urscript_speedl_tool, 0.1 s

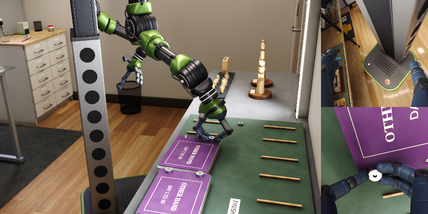R 150 564 1101, -1 100 2, -89 -2 46, 13, tips 0 -17 129, 12 12 130, -12 14 130. L -180 577 1779, -21 70 -68, -73 35 59, 126, tips 0 75 145, 12 -74 147, -12 -74 147. Base. Camera 612, -1 37 93, 100 4 0

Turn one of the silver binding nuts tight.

speedl(in_tool([0.002, -0.005, -0.005, 0.01, -0.02, 0.52]), a=5) # right
rq_move(255) # right
set_thumb([0.000, 0.000, 0.000]) # right
set_index([0.000, 0.000, 0.000]) # right
set_middle([0.000, 0.000, 0.000]) # right
speedl(in_tool([0.000, 0.000, 0.000, 0.00, 0.00, 0.00]), a=5) # left
rq_move(0) # left
set_thumb([0.000, 0.000, 0.000]) # left
set_index([0.000, 0.000, 0.000]) # left
set_middle([0.000, 0.000, 0.000]) # left
set_base([0.000, 0.000, 0.00])
